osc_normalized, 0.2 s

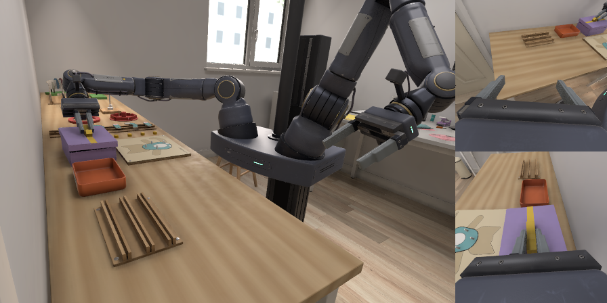R 563 -368 871, 14 79 -59, 99 -15 3, 19. L 320 374 955, 67 -47 -57, -57 -82 0, 110. Base. Camera 869 554 1115, -70 -64 -32, -69 72 7

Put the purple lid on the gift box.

[-0.003, 0.005, -0.022, -0.010, -0.013, -0.002, 1.00, 0.000, 0.000, 0.000, 0.000, 0.000, 0.000, -1.00, 0.000, 0.000, 0.000]
